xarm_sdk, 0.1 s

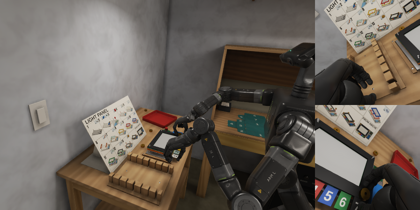R 524 -9 57, 0 0 -100, 100 0 0, 31, tips 14 24 124, 24 69 125, 6 70 125, -10 40 63, -22 39 58. L 433 320 124, 0 0 -100, -97 -24 0, 18, tips 15 -30 125, 21 -63 125, 4 -64 126, -13 -64 121, -27 -65 109. Base. Camera 217 967 656, 41 -83 -37, -88 -47 6
right.set_servo_cartesian([523.8, -9.4, 57.4, -179.7, 0.3, 90.1])
right.set_gripper_position(274)
right.move_thumb(14.5, 23.7, 124.4)
right.move_index(23.7, 69.5, 125.1)
right.move_middle(6.5, 69.7, 125.3)
right.move_ring(-9.6, 40.1, 63.1)
right.move_little(-21.5, 38.8, 58.1)
left.set_servo_cartesian([432.6, 320.5, 124.1, -180.0, 0.0, -76.2])
left.set_gripper_position(159)
left.move_thumb(15.5, -30.5, 124.6)
left.move_index(21.2, -63.1, 125.3)
left.move_middle(3.5, -63.8, 125.7)
left.move_ring(-12.7, -64.2, 121.3)
left.move_little(-27.3, -65.4, 109.3)
base.move(0.0, 0.0, 0.0)

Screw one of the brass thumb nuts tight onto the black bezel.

right.set_servo_cartesian([523.4, -10.3, 57.3, -179.6, 0.3, 120.6])
right.set_gripper_position(273)
right.move_thumb(14.2, 23.9, 124.4)
right.move_index(23.7, 69.4, 125.1)
right.move_middle(6.5, 69.6, 125.4)
right.move_ring(-9.6, 40.1, 64.2)
right.move_little(-21.4, 38.7, 58.8)
left.set_servo_cartesian([432.7, 321.0, 123.9, -180.0, 0.0, -76.1])
left.set_gripper_position(161)
left.move_thumb(15.5, -30.6, 124.6)
left.move_middle(3.5, -63.2, 125.7)
left.move_little(-27.2, -65.0, 109.2)
base.move(0.0, -0.1, 0.0)
